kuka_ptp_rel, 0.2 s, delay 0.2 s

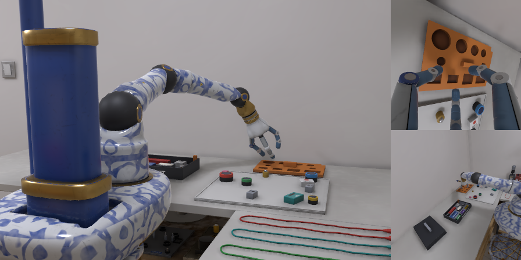R joints -10 74 -63 63 57 42 64, 718 -280 77, 33 -42 -84, -33 -89 32, 57, tips 0 -37 147, 31 18 147, -32 18 147. Torso joints 527. Base. Camera -862 -522 401, 93 32 -15, 33 -94 -1

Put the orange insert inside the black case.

PTP_REL {A1 0.52, A2 0.23, A3 0.30, A4 -0.57, A5 0.17, A6 -0.11, A7 0.20}
GRIP(57.4)
